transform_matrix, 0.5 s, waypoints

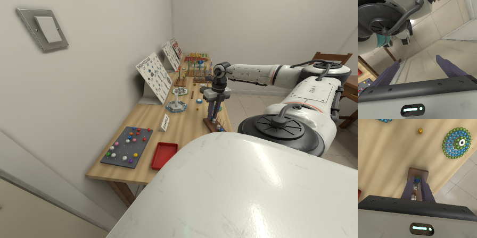R 224 -643 54, 0 0 -100, -66 -75 0, 23. L 195 285 290, 0 0 -100, 0 100 0, 128. Base. Head -60 39. Camera 113 -74 487, 39 -67 -63, -87 -50 0
right matrix: 0.751 -0.660 -0.001 0.224 -0.660 -0.751 0.005 -0.643 -0.004 -0.003 -1.000 0.054; gripper: 0.023
left matrix: -1.000 0.000 0.000 0.195 0.000 1.000 0.000 0.285 0.000 0.000 -1.000 0.290; gripper: 0.128
base: 0.000 0.000 0.000
head: -1.045 0.688

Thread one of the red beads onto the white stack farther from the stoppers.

right matrix: 0.751 -0.660 -0.001 0.230 -0.660 -0.751 0.005 -0.638 -0.004 -0.003 -1.000 0.141
